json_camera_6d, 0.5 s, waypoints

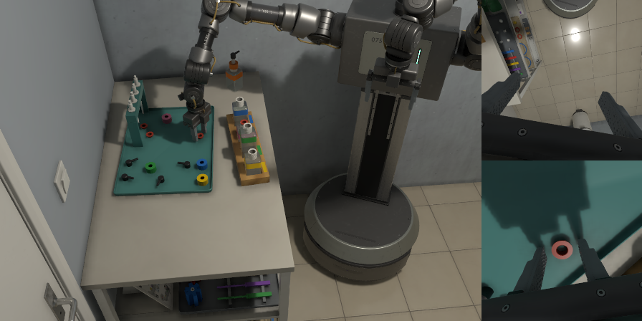R -156 -101 1899, 4 70 71, 56 -60 57, 45. L 417 -169 1407, 4 71 71, 94 22 -27, 110. Base. Camera 1289, -4 -71 -71
{"right": {"position": [-0.156, -0.101, 1.899], "rotation": [-0.828, -0.378, 0.415, 0.560, -0.603, 0.569], "gripper": 0.045}, "left": {"position": [0.417, -0.169, 1.407], "rotation": [0.347, -0.672, 0.654, 0.937, 0.222, -0.269], "gripper": 0.110}, "base": [0.000, 0.000, 0.000]}

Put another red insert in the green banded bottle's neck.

{"right": {"position": [-0.157, -0.101, 1.899], "rotation": [-0.828, -0.378, 0.415, 0.560, -0.603, 0.569], "gripper": 0.000}, "left": {"position": [0.418, -0.169, 1.407], "rotation": [0.347, -0.672, 0.654, 0.937, 0.222, -0.269], "gripper": 0.110}, "base": [0.000, 0.000, 0.000]}
